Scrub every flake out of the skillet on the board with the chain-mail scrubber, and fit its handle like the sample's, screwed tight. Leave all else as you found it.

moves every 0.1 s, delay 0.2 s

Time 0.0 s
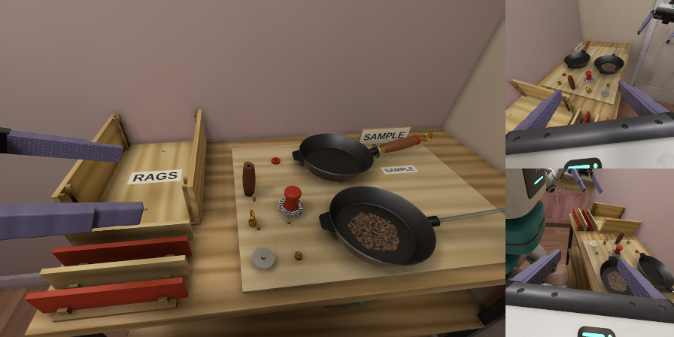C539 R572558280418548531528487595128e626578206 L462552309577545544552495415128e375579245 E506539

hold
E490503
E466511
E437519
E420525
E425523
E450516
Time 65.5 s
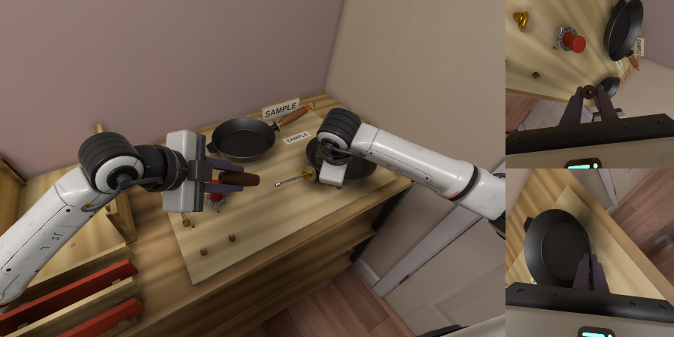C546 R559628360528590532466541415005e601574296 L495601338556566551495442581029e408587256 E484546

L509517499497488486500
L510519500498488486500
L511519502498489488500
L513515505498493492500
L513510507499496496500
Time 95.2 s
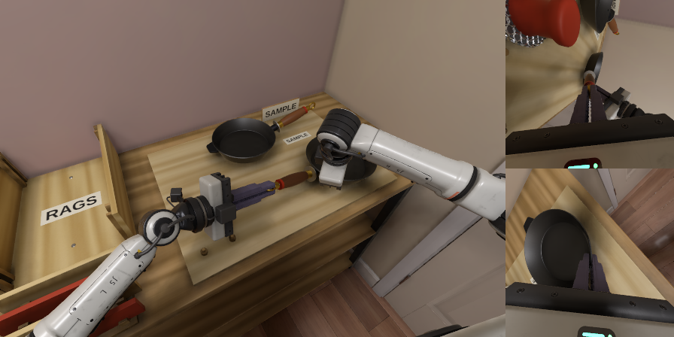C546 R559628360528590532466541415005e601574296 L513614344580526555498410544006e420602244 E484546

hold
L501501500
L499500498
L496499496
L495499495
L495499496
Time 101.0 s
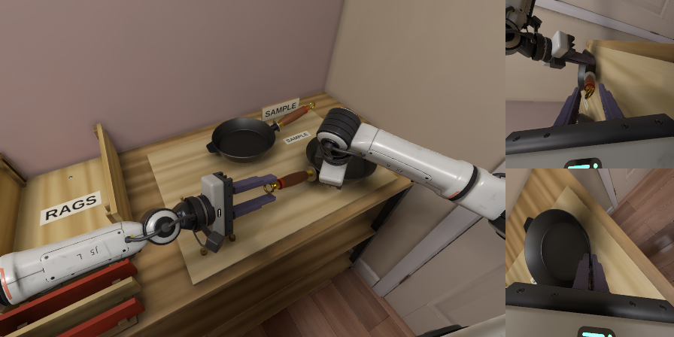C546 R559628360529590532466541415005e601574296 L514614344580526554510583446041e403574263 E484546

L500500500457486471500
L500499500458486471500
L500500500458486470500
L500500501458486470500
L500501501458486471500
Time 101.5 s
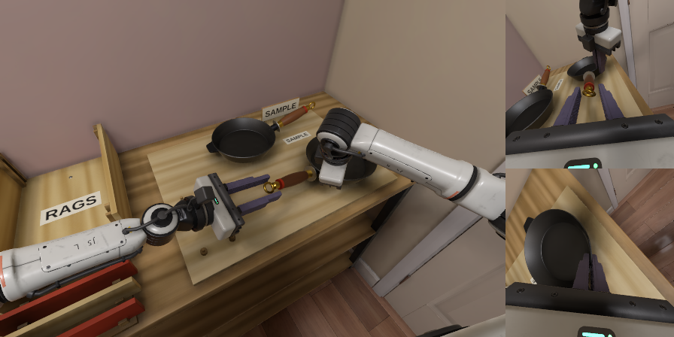C546 R559628360529590532466541415005e601574296 L514614344580526554556501417041e403575263 E484546

L500500501457486471500
L499500501457486471500
L499500500458486471500
L500501500458486471500
L500501500457486471500
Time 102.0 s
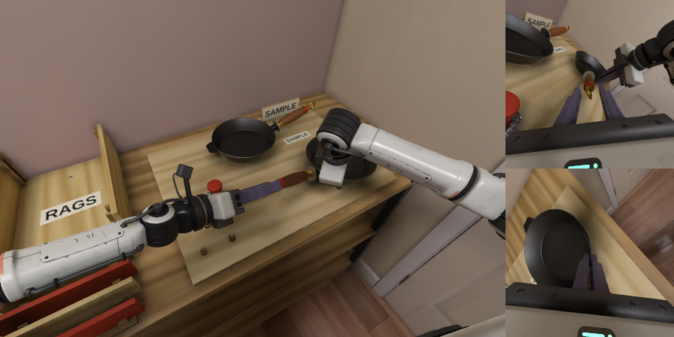C546 R559628360529590532466541415005e601574296 L513614344580526554548418469041e403574263 E484546

L500501500457486471500
L500501500458486471500
L500501500458486471500
L500500500458486471500
L500500500457486471500
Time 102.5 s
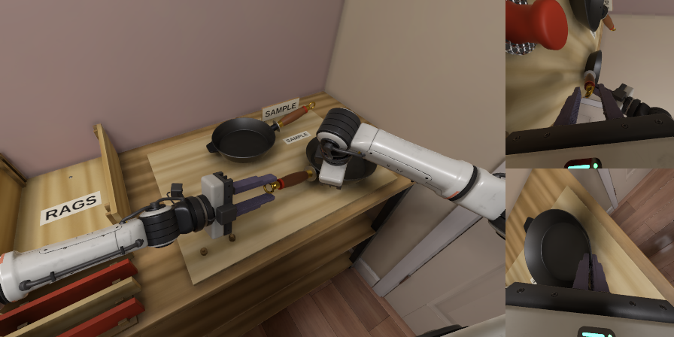C546 R559628360529590532466541415005e601574296 L513614344580526554493414551041e403575263 E484546

L500500500457486471500
L501500500458486471500
L501501499458486471500
L501500499458486471500
L500500500458486471500
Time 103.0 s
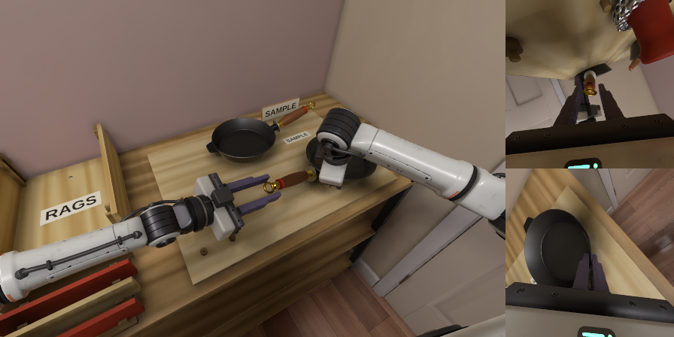C546 R559628360529590532466541415005e601574296 L513614344580527554445494583041e403575263 E484546

L500500500467490477500
L500500501485495489500
L500500501497499498500
hold
L500500500500500500460
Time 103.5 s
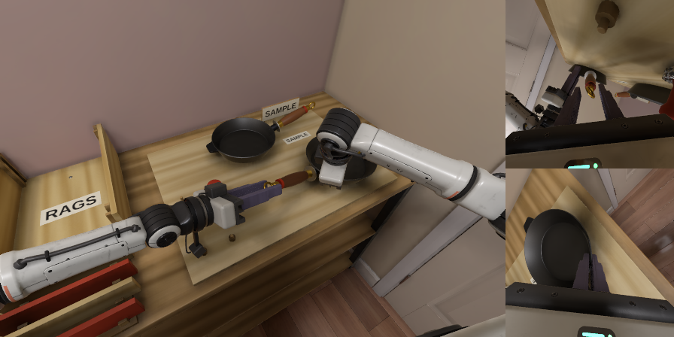C546 R559628360529590532466541415005e601574296 L514614344580526554440548564041e403574263 E484546

L500500500500500500500
hold
hold
hold
hold
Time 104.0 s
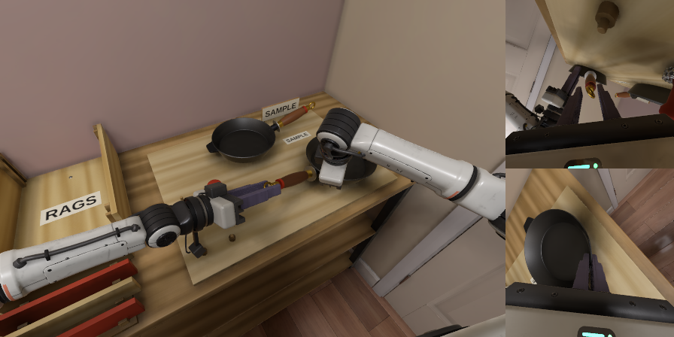C546 R559628360529590532466541415005e601574296 L513614344580526554440548564013e403574264 E484546

hold
hold
L501500500510503507500
L501500500526509518500
L501500500537513526500
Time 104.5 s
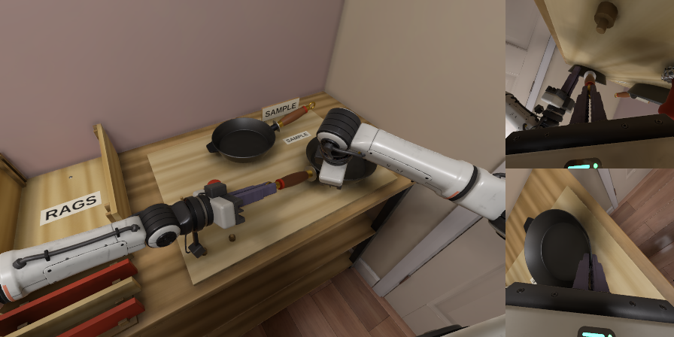C546 R559628360529590532466541415005e601574296 L513614344579527555439541568006e403575263 E484546

L501500500541514528500
L501500500541514528500
L501500500541514528500
L501500500541514528500
L501500500541515528500
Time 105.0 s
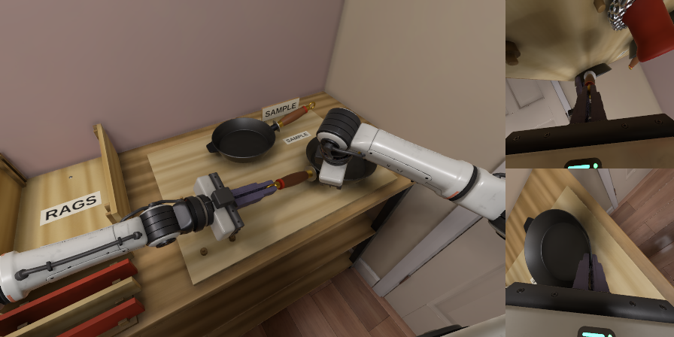C546 R559628360529590532466541415005e601574296 L513614344579527555461453579006e403575263 E484546

L501500500541515528500
L501500500541514528500
L501499500541514528500
L501499500541515528500
L501499500541515528500
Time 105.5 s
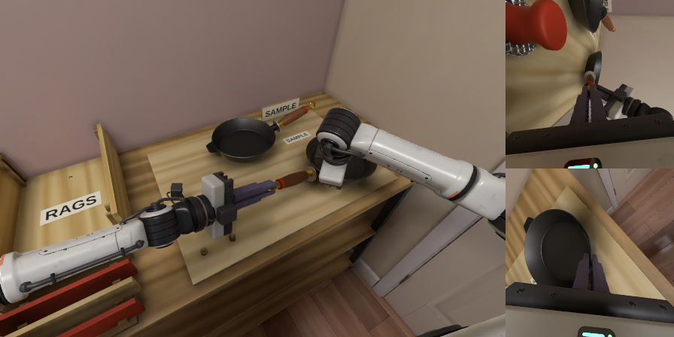C546 R559628360529590532466541415005e601574296 L513614344579526555518404520006e403575263 E484546

L502499499540514528500
L502499499540514528500
L502499499541515529500
L501499500541515529500
L502499500540515529500
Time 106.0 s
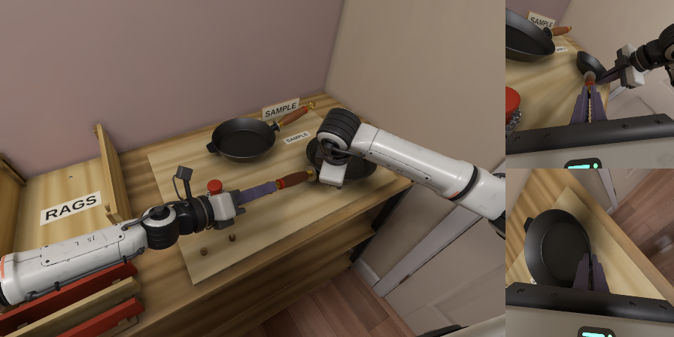C546 R559628360529590532466541415005e601574296 L513614344579526555559443443006e403575263 E484546

L502499499540514529500
L502500499540514529500
L501500500540514529500
L501500500540514529500
L501500500541514529500
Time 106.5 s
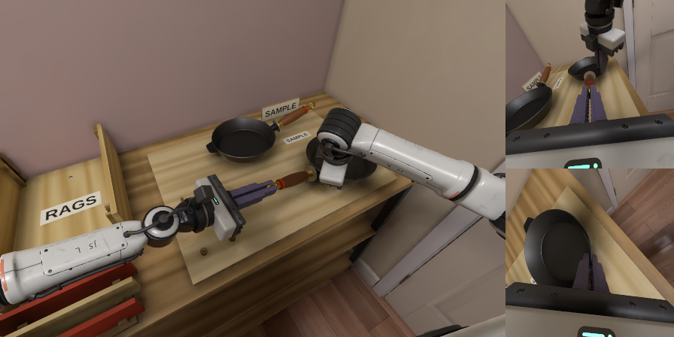C546 R559628360529590532467541415005e601574296 L514614344579526555546534418006e403575263 E484546

L501500500540514528500
L501500500540514528500
L501500500541514528500
L501500500538513527500e501503498
L501500500532511523500e499491506
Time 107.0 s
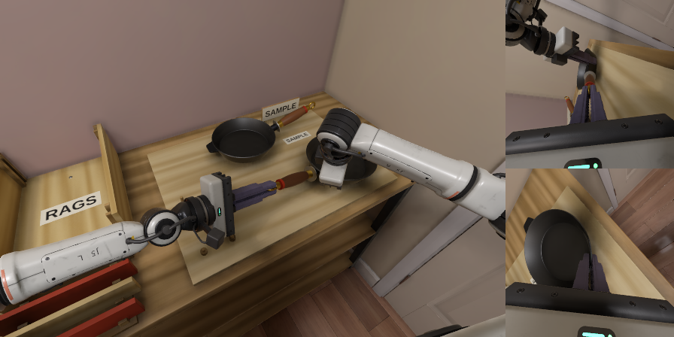C546 R559628360529590532466541415005e601574296 L514614344580526555491594468006e403575263 E484546

L501500500529510520500
L501500500531511522500e500496503
L501501500536513525500
L501501499529510520500
L501501499513505509500
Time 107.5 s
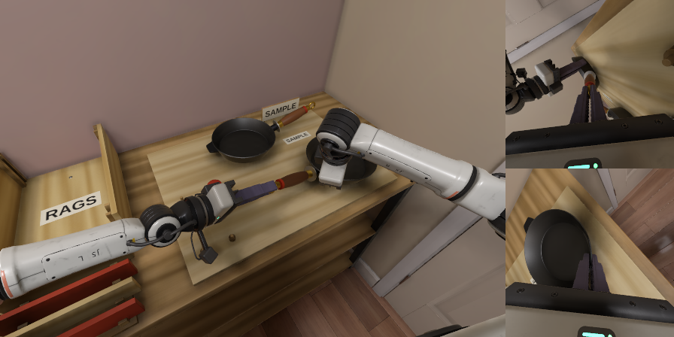C546 R559628360529590532466541415005e601574296 L514614344580526554451580534006e403572265 E484546

hold
L501501499499500500500
hold
hold
L501501499499500500535
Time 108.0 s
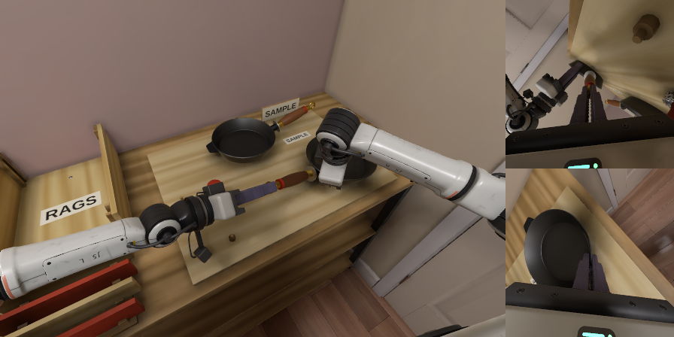C546 R559628360529590532466541415005e601574296 L514614344580526554446571545006e403573264 E484546

hold
hold
hold
hold
hold
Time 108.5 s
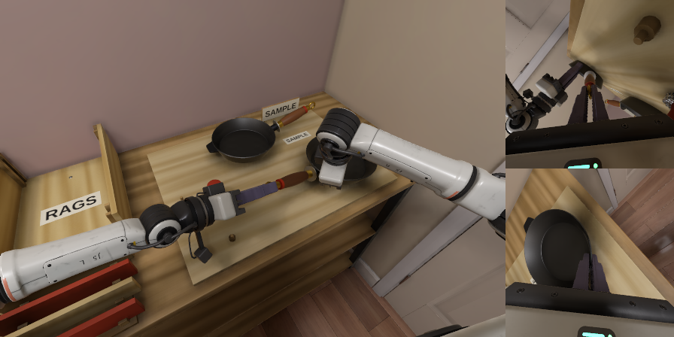C546 R559628360529590532466541415005e601574296 L514615344580526554446571545031e403574264 E484546

hold
L500499500489496492500
L500499500472491480500e500495503
L500500500460487473500e499487508
L501499501457486471500e500488508
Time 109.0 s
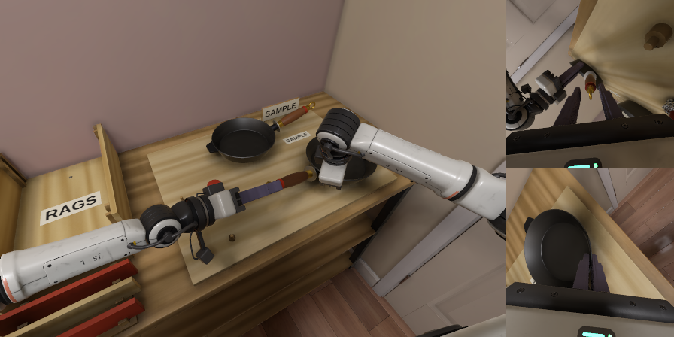C546 R559628360529590532466541415005e601574296 L514614344580526554455586525041e403574264 E484546

L501500500457486471500e500493504
L500499501458486470500e500498501
L500500500458486470500e500501499
L500500500457486471500e500501499
L500500501460487473500e500510492
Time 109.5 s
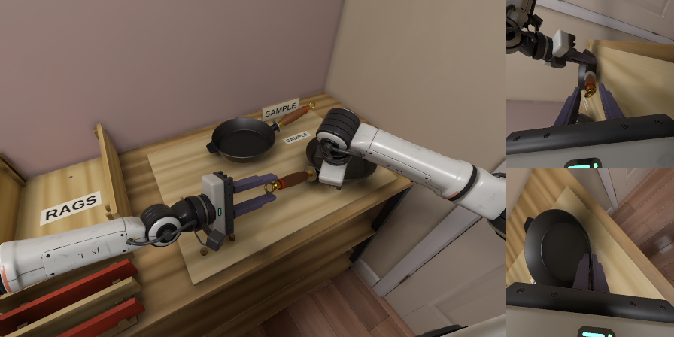C546 R559628360529590532466541415005e601574296 L514614344580526554511583445041e403571266 E484546

L500500500467489477500
L499501500470490480500
L500499501468489478500e499504498
L500500501462487474500e499502499
L500500501459486471500e500500500
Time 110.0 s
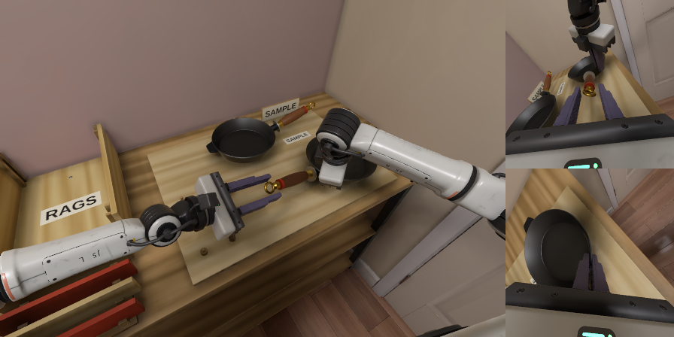C546 R559628360529590532466541415005e601574296 L514614344580526554551518416041e403574263 E484546

L500500500458486470500
L500501500457486471500
L499501501457486471500
L499500501458486471500
L499501500458486471500
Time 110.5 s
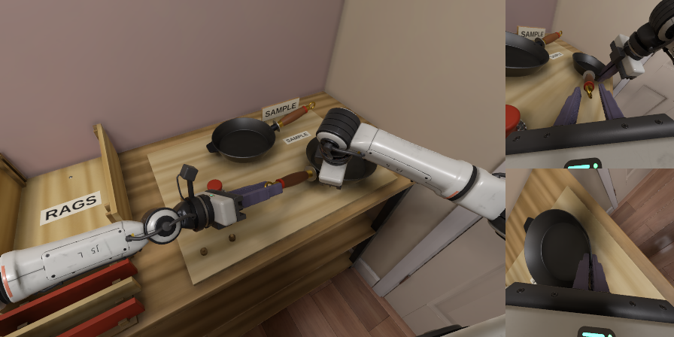C546 R559628360529590532466541415005e601574296 L514614344580526554554429455041e403575263 E484546

L500500501458485471500
L500501500457486471500
L500501500457486471500
L500500500458486471500
L501500500458486471500
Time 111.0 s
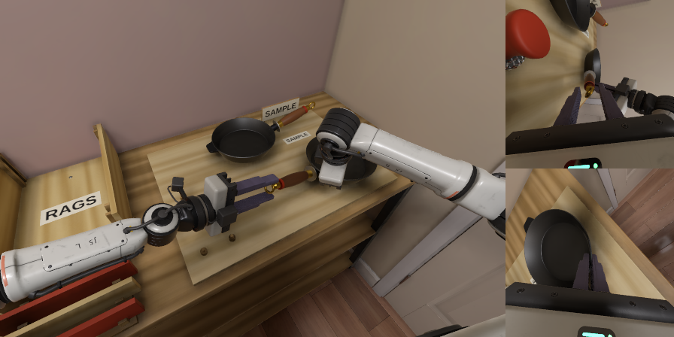C546 R559628360529590532466541415005e601574296 L513614344580527554505408538041e403574264 E484546

L500501500457486471500
L500501500458486471500
L500500499458486471500
L500500499457486471500
L500500500458486471500
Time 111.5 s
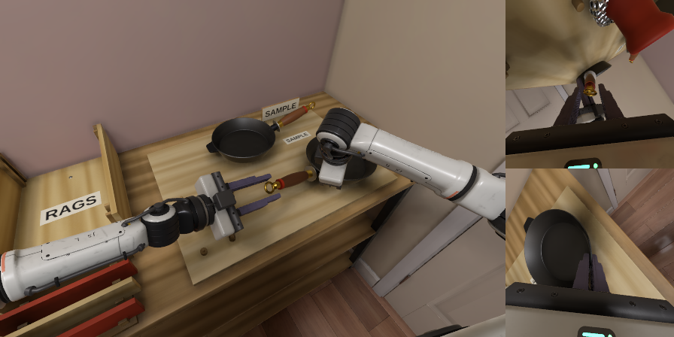C546 R559628360529590532466541415005e601574296 L514614344580527554451475584041e403574264 E484546

L501500500469490478500
L501500500486496490500
hold
L500500500501500501460
hold
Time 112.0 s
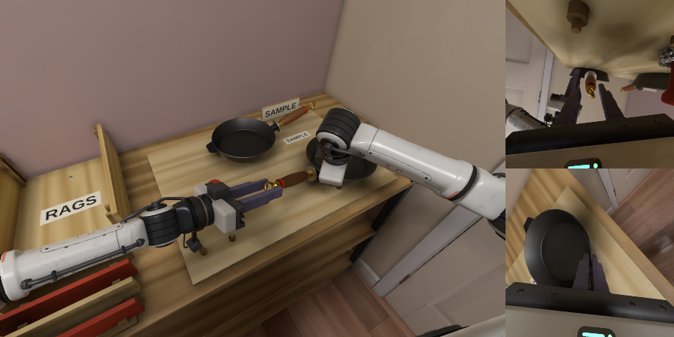C546 R559628360529590532466541415005e601574296 L514614344580526554440530574041e403574264 E484546

hold
hold
hold
hold
L501500500
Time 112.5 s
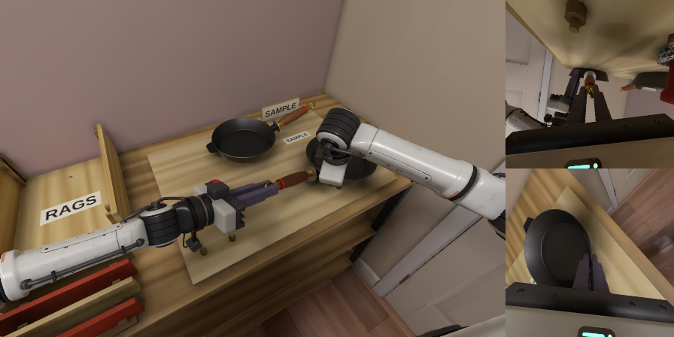C546 R559628360529590532466541415005e601574296 L514614344580527554440529574006e403574264 E484546

L501500500511504507500
L501501500528510519500
L501500500539513527500
L501500500542514529500
L501500501542515529500
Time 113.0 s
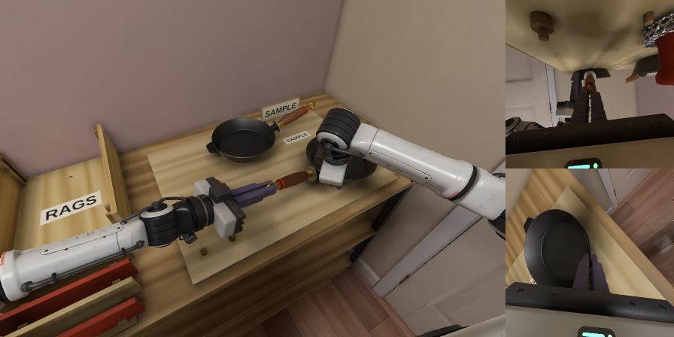C546 R559628360529590532466541415005e601574296 L514614344579527555447485584006e403574264 E484546

L501500501541515528500
L501500501541515528500
L501500500542515529500
L501500500542515529500
L501500500541515528500
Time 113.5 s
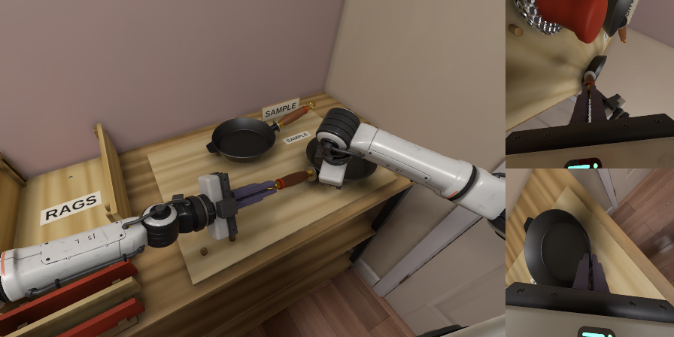C546 R559628360529590532466541415005e601574296 L513614345579527555498411546006e403574264 E484546

L501500500541515528500
L501500500541515529500
L501499500541515529500
L502499500541515529500
L502499500541515529500
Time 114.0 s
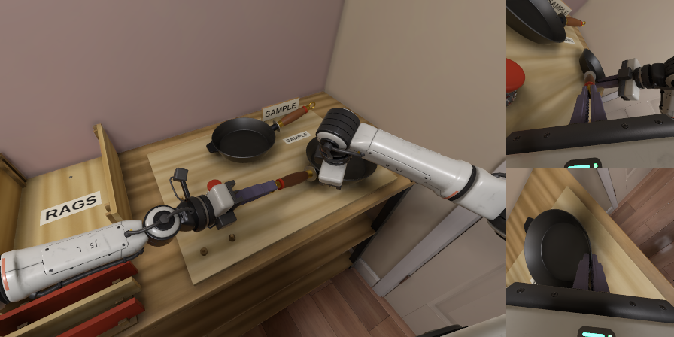C546 R559628360529590532466541415005e601574296 L514614345579526555550421465006e403575263 E484546

L502499499541515529500
L502499499541514530500
L502499499541514530500e499496504
L501500500541515530500e501504498
L501500500541514529500e501504498
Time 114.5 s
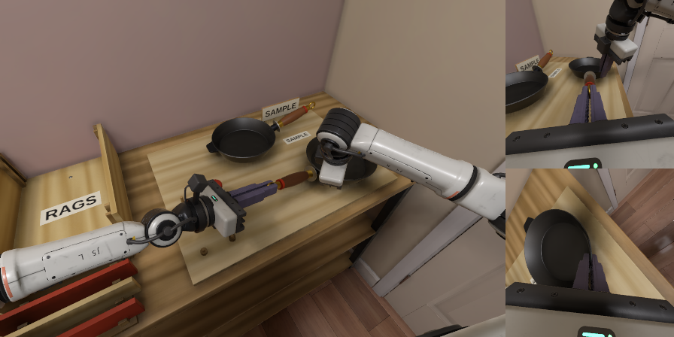C546 R559628360529590532467541415005e601574296 L514614344579525555556505417006e403574264 E484546

L501500500541514529500e502500500
L501500500541514530500e499492506
L501500500541514529500
L501500500541514529500
L501500500542514530500
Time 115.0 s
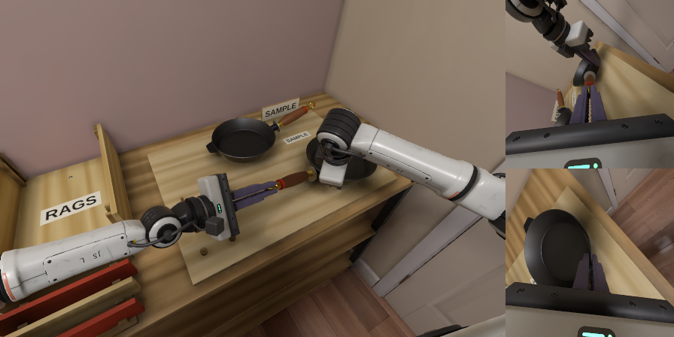C546 R559628360529590532467541415005e601574296 L514614344580526555510584447006e403573265 E484546

L501500500542514529500
L501501500541514529500
L501501500541514529500
L501501500542514529500
L501501500541514529500
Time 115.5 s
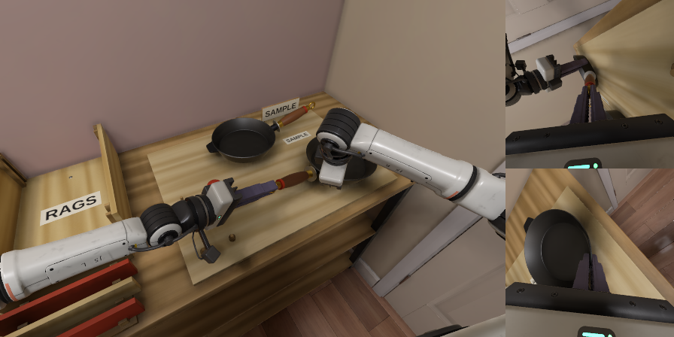C546 R559628360529590532466541415005e601574296 L514614344580526554454585526006e403575263 E484546

L501501500530511521500
L501501500513505509500
hold
hold
L501501500499500500535
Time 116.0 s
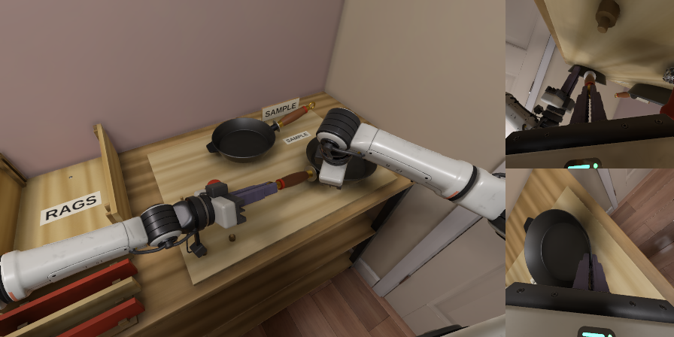C546 R559628360529590532466541415005e601574296 L514614344580526554440547565006e403575264 E484546

hold
hold
hold
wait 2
L500500500496499497500
L500500500480494486500
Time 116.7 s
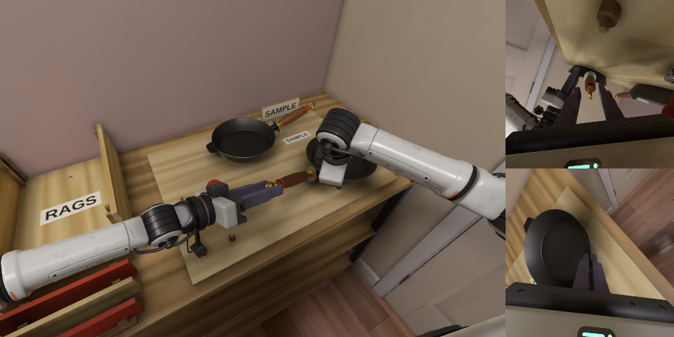C546 R559628360529590532466541415005e601574296 L514614344580527554440548564041e403574264 E484546

L500500500465488476500
L500500501459486472500
L500500500458486471500
L500499500458486471500
L500500500459487472500e499495501
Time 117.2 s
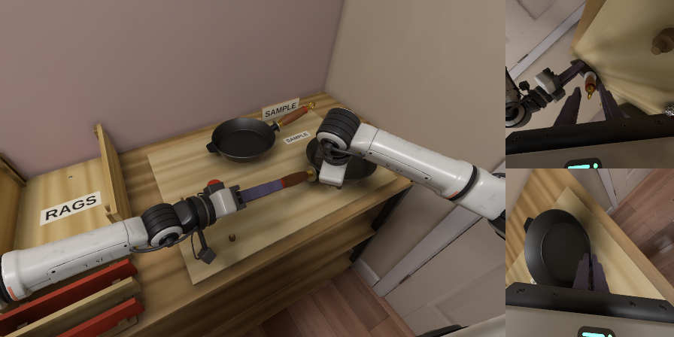C546 R559628360529590532466541415005e601574296 L514614344580527554458589518041e403574264 E484546

L500500500464488475500e501506496
L500500501468489477500e501509494
L500500500467489477500
L500499501463488474500
L500499500459486472500
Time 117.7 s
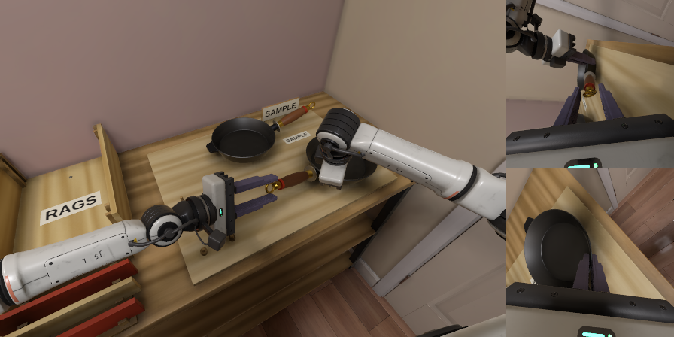C546 R559628360529590532466541415005e601574296 L514614344580526554508584447041e403575264 E484546

L499501500458486471500
L499499502459486471500
L500501500458486471500
L500500501458486472500
L500501500459487472500
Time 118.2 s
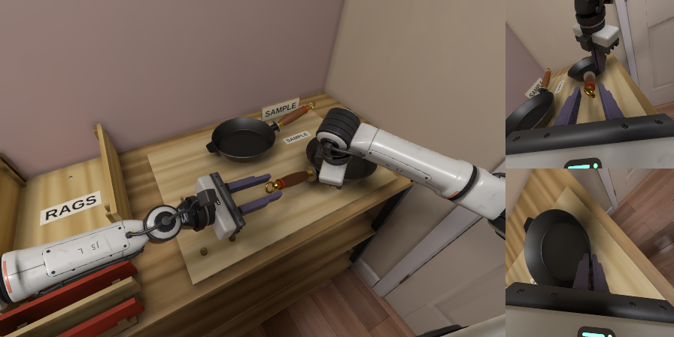C546 R559628360529590532466541415005e601574296 L514614345580526555555507417041e403574264 E484546

L500500500459486471500
L499500500458486471500
L499501500458486471500
L500501501458486471500
L500501501458486472500
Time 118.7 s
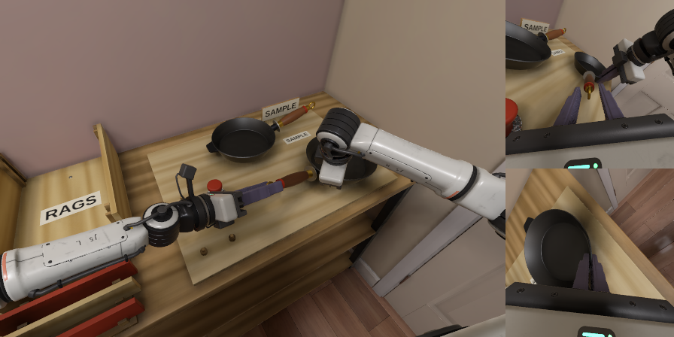C546 R559628360529590532466541415005e601574296 L514614345580526554551422463041e403574264 E484546

L500500500459486472500
L500501500459486471500
L500501500458486471500
L500500500458487471500
L500500500459487471500
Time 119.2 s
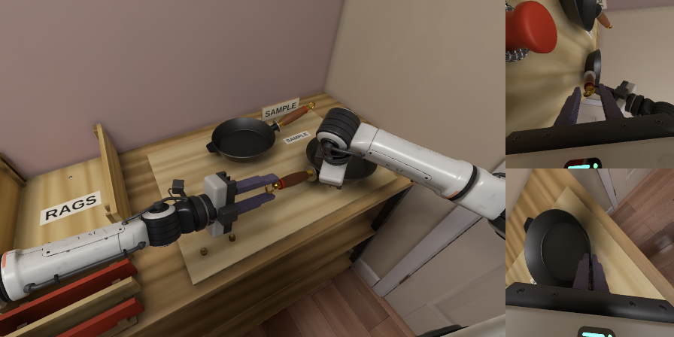C546 R559628360529590532466541415005e601574296 L514614345579526555499410544041e403574264 E484546

L500501500459486472500
L500501500458486472500
L500500500458486471500
L500500500458486471500
L501500499458487471500
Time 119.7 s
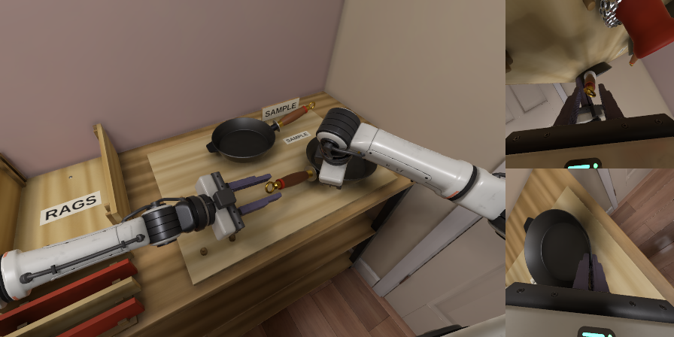C546 R559628360529590532466541415005e601574296 L514614344580527554449482584041e403574264 E484546

L501500499459487472500
L500500500459486472500
L500500500458486471500
L500500500458486471500
L500499501459487471500
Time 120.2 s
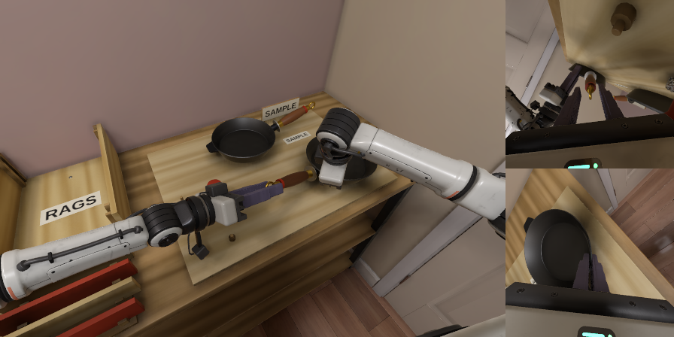C546 R559628360529590532466541415005e601574296 L514614344580527554446571545041e403575264 E484546

L500500500459487471500e501496502
L500499501458486472500
L500500500457486471500
L500499501458486471500
L500500500459486471500e500500500
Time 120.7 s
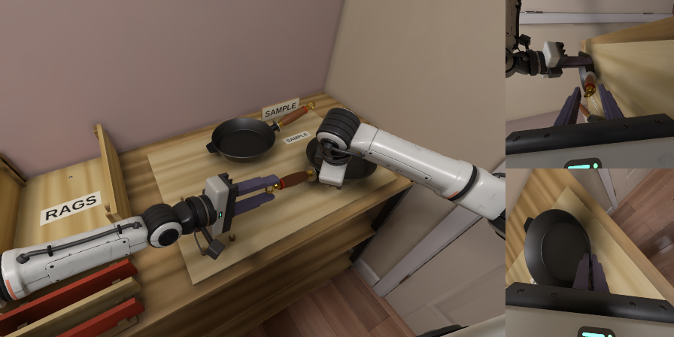C546 R559628360529590532466541415005e601574296 L514614344580526554494593464041e403574264 E484546

L500500500459486471500e500498501
L499500501459486471500e502514491
L501500500458487471500e508535479
L499501501466489477500e510535478
L499500501483494488500
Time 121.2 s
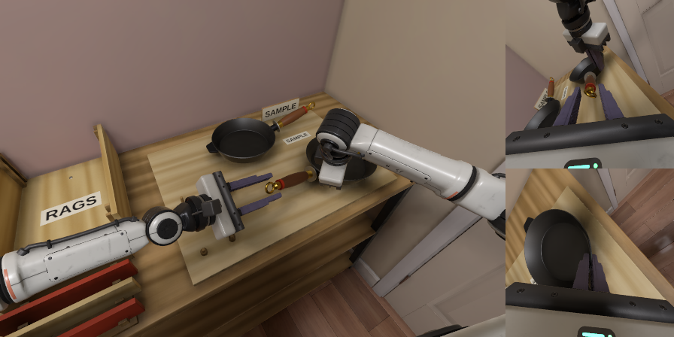C546 R559628360529590532466541415005e601574296 L514614344580526554547529417041e405581259 E484546

hold
hold
L500501500500500500460
hold
hold
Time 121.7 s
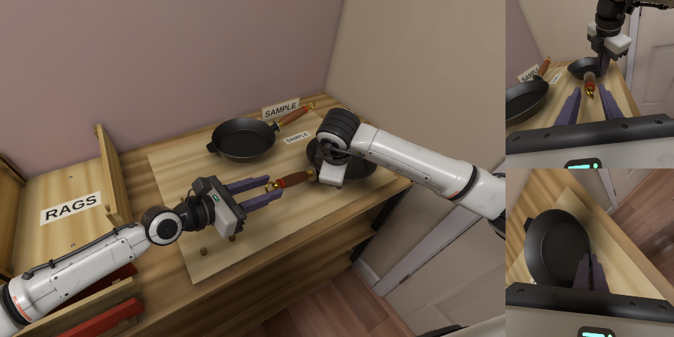C546 R559628360529590532466541415005e601574296 L514614344580526554556500417041e406586257 E484546

hold
hold
hold
L501500500508503506500
L501500500525509518500
